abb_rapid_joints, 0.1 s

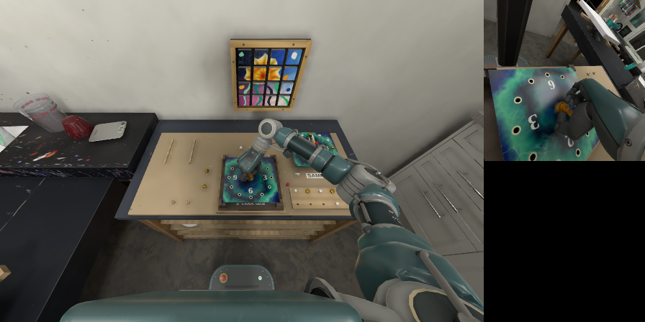R joints 55 30 -66 80 97 -87 -88, 476 -36 860, 0 1 -100, -65 76 1, 12, tips 19 28 107, 18 64 108, 6 45 63, -10 42 57, -22 41 52. Torso joints 742. Base. Head 0 54. Camera 127 -3 1453, 59 0 -81, 0 -100 0
MoveAbsJ [54.6,29.6,-66.3,80.4,96.6,-86.6,-87.6], vmax, fine, tool0;
g_MoveTo 11.7;
Set_thumb [18.6,28.1,106.8];
Set_index [18.0,64.4,108.0];
Set_middle [6.4,45.2,63.4];
Set_ring [-10.1,42.3,56.6];
Set_little [-21.6,41.5,51.6];
Set_torso [741.6];
Set_base [0.0,0.0,0.0];
Set_head [-0.1,53.9];

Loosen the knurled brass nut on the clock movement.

MoveAbsJ [54.5,29.7,-66.3,80.8,96.3,-86.2,-87.2], vmax, fine, tool0;
g_MoveTo 11.2;
Set_thumb [18.0,27.6,106.8];
Set_index [17.8,64.4,108.0];
Set_middle [6.4,45.2,63.3];
Set_ring [-10.6,41.8,57.1];
Set_little [-20.9,41.2,51.8];
Set_base [0.1,0.1,0.0];
